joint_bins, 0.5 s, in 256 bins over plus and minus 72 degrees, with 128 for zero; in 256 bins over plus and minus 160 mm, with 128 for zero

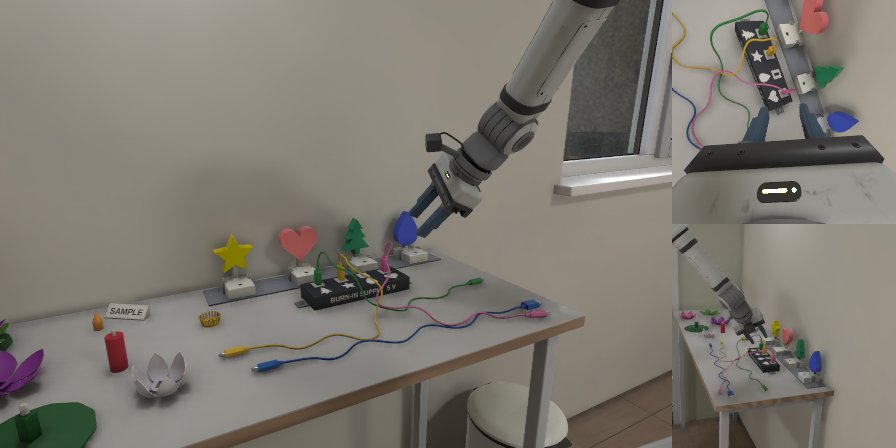R joints 3 23 116 -107 -26 26, 633 63 150, 51 39 -77, 86 -15 49, 44. Torso joints 454. Camera -41 432 339, 93 -28 -25, -29 -96 -2

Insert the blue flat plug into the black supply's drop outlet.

124 114 149 151 178 95 102 128
